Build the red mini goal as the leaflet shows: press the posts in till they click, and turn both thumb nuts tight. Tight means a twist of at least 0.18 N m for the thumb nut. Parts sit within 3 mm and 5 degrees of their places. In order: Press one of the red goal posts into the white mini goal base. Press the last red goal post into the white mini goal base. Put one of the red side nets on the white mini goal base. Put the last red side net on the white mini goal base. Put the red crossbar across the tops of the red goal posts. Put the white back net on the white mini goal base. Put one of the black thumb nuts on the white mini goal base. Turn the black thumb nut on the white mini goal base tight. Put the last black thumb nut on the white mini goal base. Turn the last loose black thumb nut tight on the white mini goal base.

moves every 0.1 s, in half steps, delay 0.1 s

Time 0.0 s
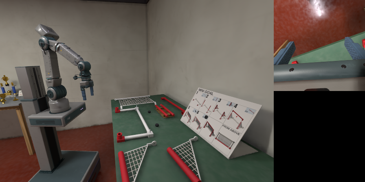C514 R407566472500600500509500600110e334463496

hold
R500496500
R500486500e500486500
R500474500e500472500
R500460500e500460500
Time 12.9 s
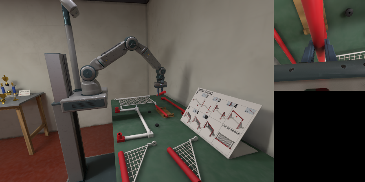C514 R551583530500600508400501493020e489468498

R408460504460514500500
R404466505460514502500
R401472506461512502500
R401476508461512502500
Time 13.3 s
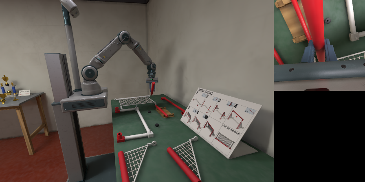C514 R532574531501598481400501503020e474456514

R399480506461514504500
R399486508461514504500
R396490509460514506500e454508565
R396494509460514506500
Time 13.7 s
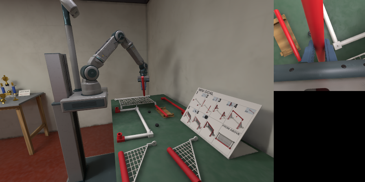C514 R515570533496591459401501511020e463453526

R396500509460514506500
R398506509462514509500
R398514509463514509500
R402522511463514509500
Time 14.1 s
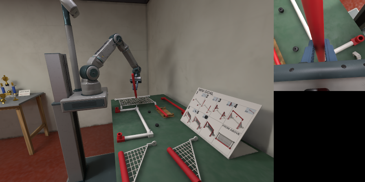C514 R491570535487574434402501521020e456457539

R413534508463512509500
R431542507467512511500
R455542504476510509500
R477532501486506506500
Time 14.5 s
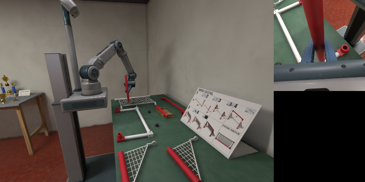C514 R473576537476555420404501530020e454469551

R492518499
R498506499497500501500
hold
R500500500500500500500
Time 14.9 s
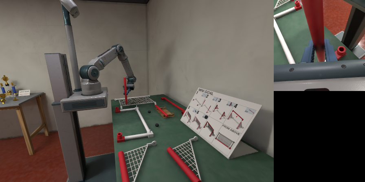C514 R470581538472548417405501532020e455476554

R496500499
R483500495
R464502488
R439502480
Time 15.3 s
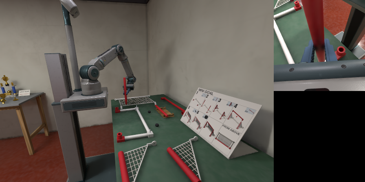C514 R468581537472548417405501532020e455476554

R422504475
R416504473
R422506475
R445512482
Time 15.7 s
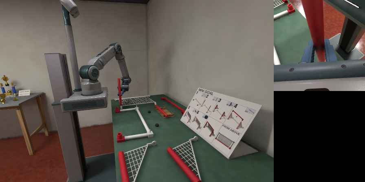C514 R454582533473548417405501532020e450472555

R470518490
R489520496499500502500
R497518501
R499516502e497514510
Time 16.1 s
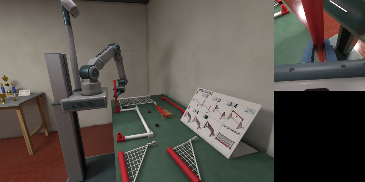C514 R446585530472548417405501532020e447473557

R500516500
R501514498
R501510498
R501506498
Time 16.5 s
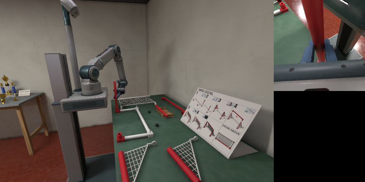C514 R446588531472548417405500532020e447476558

hold
R500500500
hold
R500502500
R500510500
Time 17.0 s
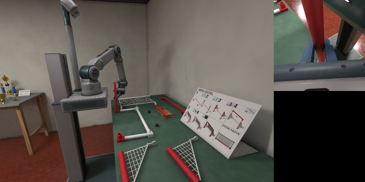C514 R446589531472548417405500532020e448476559

R500518500
R500524500
R500524500
R501524498
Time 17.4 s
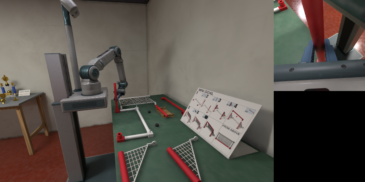C514 R446592531472548417405500532020e448479560

R501520498
R501520498
hold
hold
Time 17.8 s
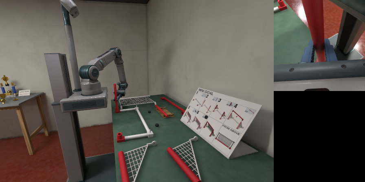C514 R446594531472547416405500532020e449481561

R501512498
R501504498
R501496498
R501490498
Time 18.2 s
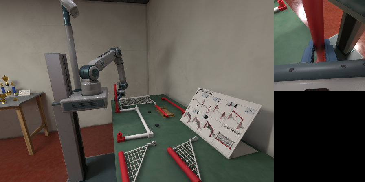C514 R446594531472547416405500532020e449481561

R501488498
hold
hold
hold
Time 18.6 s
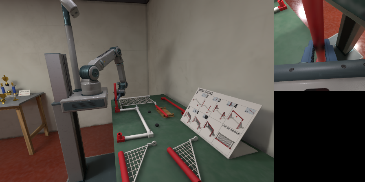C514 R446593530472547417405500532020e449480560

R499504502
R499510502501500498528
hold
R502502501
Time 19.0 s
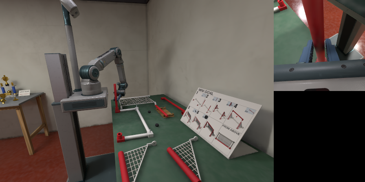C514 R446594530472547416405500532041e449481561

hold
R501500503
R504492514
R508484528
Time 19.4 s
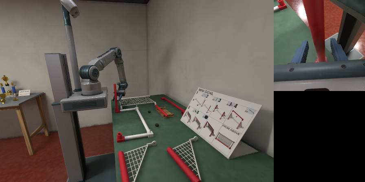C514 R446594531472548417405501532048e449481561

R512474540
R516468543
R513468538
R510474528
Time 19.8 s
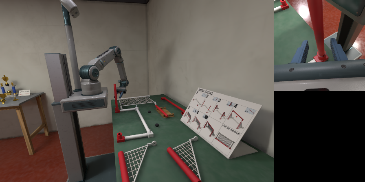C514 R449588539472548417405501532048e448478560

R505484516
hold
R500500500
hold
R504500501503500499496
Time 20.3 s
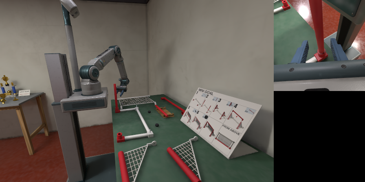C514 R450586542472548417405500532048e447477559

R520498509507498498500
R541498517514494496500
R569498526523492493500
R593496532530490491500
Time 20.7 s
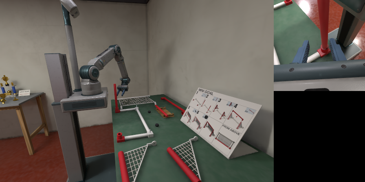C514 R455585544476554419404500529044e448475558

R609496527535488490500
R615498522537486491500
R617498516538486493500e529470461
R616500512538486493500e532474458
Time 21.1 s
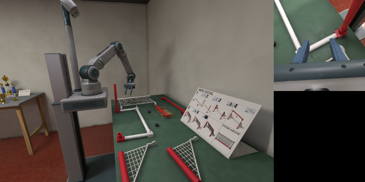C514 R478585550486573434402500521044e453469551

R616502506538486493500
R615502503538486493500
R614502497538486493500
R613504494537486495500
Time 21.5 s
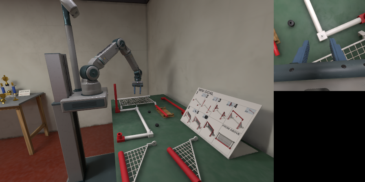C514 R502585551495589454401500511044e462465541

R614504490539486498500
R611506487539486498500
R610508483539488498500
R607510480538488500500
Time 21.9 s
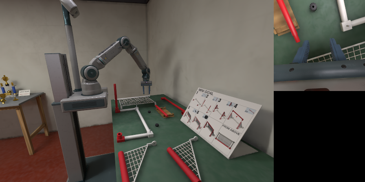C514 R525586548500598479400501502044e473464528

R605512473539486502500
R603516468539486502500
R597520460539488502500
R589526453539488504500
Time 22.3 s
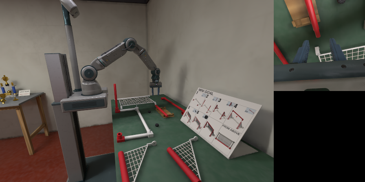C514 R547588542500600506400501492044e488470508

R568538440538486506500
R541548431538486506500
R500552433538488506500
R468550442536488507500
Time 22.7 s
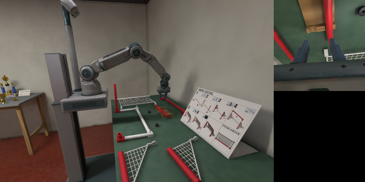C514 R559597529495595531401500483044e499484484

R458538459528490505500
R466524476518494504500
R480510491
hold
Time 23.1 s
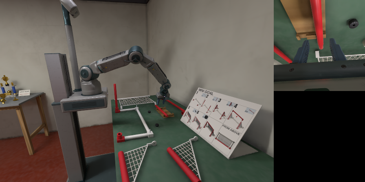C514 R552604521490588546403501478044e500493464

hold
hold
R501516503
R503536505
R503554511
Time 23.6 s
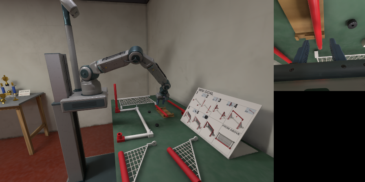C514 R552605522490588546403501477044e500494463

R501562515
R498558520
R496546520
R496532518
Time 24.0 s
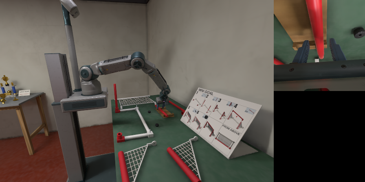C514 R552616525489588546403500477044e503503466

R496522511
R498512506
R499504502
hold
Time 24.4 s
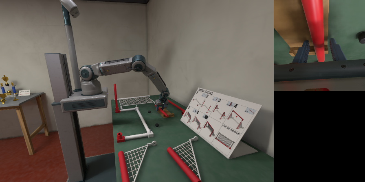C514 R551622527489588546403500477044e504507468

R500500500500500500460
R500500500500500500460
R500500500500500500461
hold
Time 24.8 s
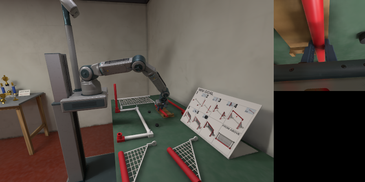C514 R551622527490588546403500477020e504507468

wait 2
R500478500
R498456499500502500500
R499428497496504499500
R499412491490508499500
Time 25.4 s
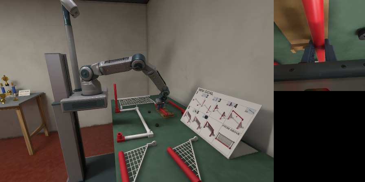C514 R551617527490588546402501478020e503504467

R496404480480514498500
R488406467472518495500
R480414452468520496500
R474424437467522498500
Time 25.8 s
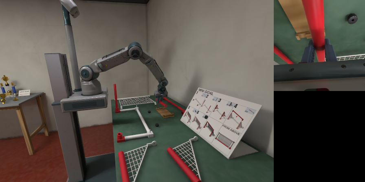C514 R550599523496593536401501487020e497482472

R469434427466522500500
R465442419466522500500e444418549
R460450414466522502500
R458456409467522504500
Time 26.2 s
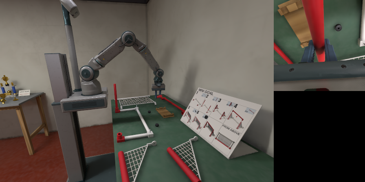C514 R544585509501599514400501503020e486462481

R455462406467522506500
R453468403467522506500
R453472405467520506500
R451476403466520508500
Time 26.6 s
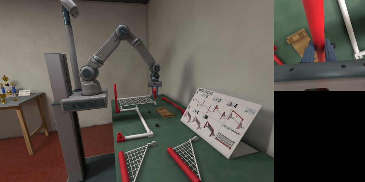C514 R535576490499600491402500518020e477452487

R451480403467522511500
R450484402467522511500
R450486402469522511500
R448488401469522513500
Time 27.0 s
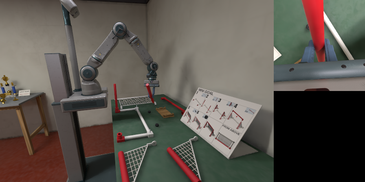C514 R524572471490595470406500533020e473449491

R448492401468522515500
R447496403470522516500
R446498405472522516500
R447500403471522518500
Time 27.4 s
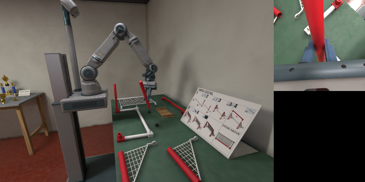C514 R513570451475585454412500547020e475450493

R448504406471522520500
R448510408472522521500
R447516410475520519500
R448522412475520519500e553568492
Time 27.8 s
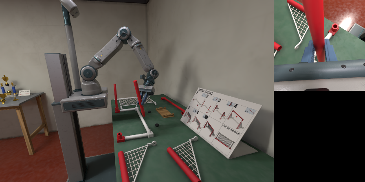C514 R502571431457570444421500561020e483458492

R455532425477520520500
R463540440479518520500
R475538459484514516500
R486530477489510509500
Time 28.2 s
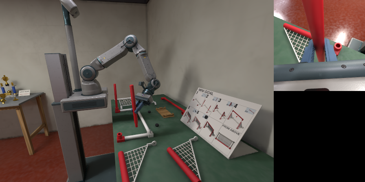C514 R493577416439554441430500572020e494474489

R496516492494504504500
R498506499
hold
hold
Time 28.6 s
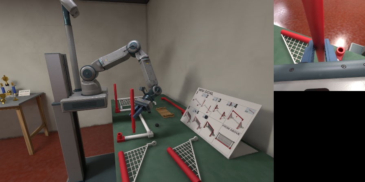C514 R491581413434547441433500575020e498481487

R484500505
R463500509
R439502514
R423504517
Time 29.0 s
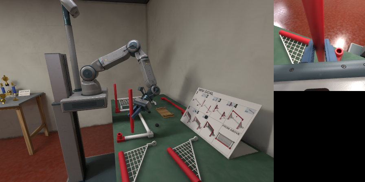C514 R487581413435547441433500574020e497480488

R415504517
R421504517
R446510512
R472518508
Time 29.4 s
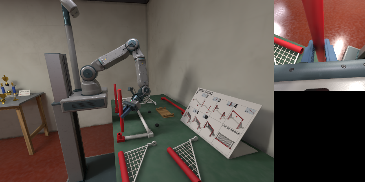C514 R471582417435548441433500574020e495477492

R491520503
R497518501
R500516500
R500514500
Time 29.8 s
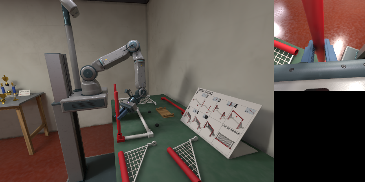C514 R468586418434548441433500574020e496480493

R501514498
R500512500
hold
R500502500
